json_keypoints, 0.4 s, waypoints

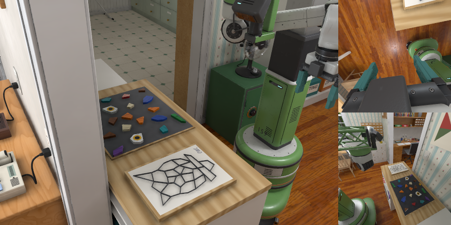R 453 474 356, 0 0 -100, 0 -100 0, 94. Base. Camera 1259 920 818, -46 -70 -55, -84 54 3
{"arm": {"points": [452.8, 473.9, 476.4, 452.8, 531.0, 356.4, 452.8, 417.0, 356.3]}, "base": [0.0, 0.0, 0.000]}

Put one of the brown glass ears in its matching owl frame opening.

{"arm": {"points": [477.7, 456.2, 448.5, 477.4, 493.1, 328.5, 478.4, 419.1, 328.6]}}
